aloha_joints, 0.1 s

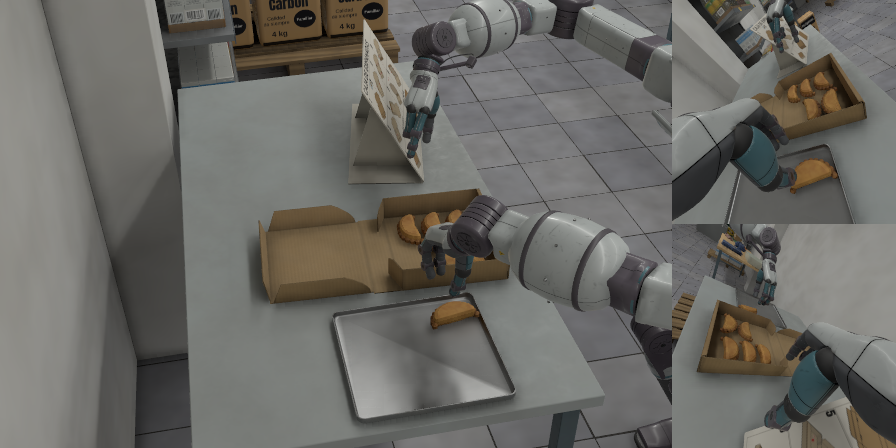R joints 133 78 -92 104 122 -53 -40, 712 -362 144, 13 19 -97, 53 82 22, 67, tips 21 -1 153, 22 118 154, 9 54 93. L joints 137 46 -100 99 114 -50 -30, 771 85 102, 4 -3 -100, -27 96 -4, 44, tips 21 -26 153, 30 -91 155, 6 -90 155. Torso joints 290. Base. Camera 1154 1309 1195, -11 -79 -60, -98 17 -5
[2.393, 0.804, -1.753, 1.722, 1.991, -0.877, -0.520, 0.37, 0.021, -0.026, 0.153, 0.030, -0.091, 0.155, 0.006, -0.090, 0.155, 2.326, 1.362, -1.602, 1.817, 2.130, -0.928, -0.691, 0.56, 0.021, -0.001, 0.153, 0.022, 0.118, 0.154, 0.009, 0.054, 0.093, 0.290, 0.000, 0.000, 0.000]

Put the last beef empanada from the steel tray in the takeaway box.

[2.336, 0.757, -1.673, 1.617, 2.131, -1.087, -0.820, 0.37, 0.021, -0.025, 0.154, 0.030, -0.090, 0.155, 0.006, -0.090, 0.155, 2.326, 1.361, -1.602, 1.817, 2.131, -0.928, -0.691, 0.56, 0.022, -0.002, 0.153, 0.022, 0.118, 0.154, 0.009, 0.054, 0.093, 0.290, 0.000, 0.000, 0.000]
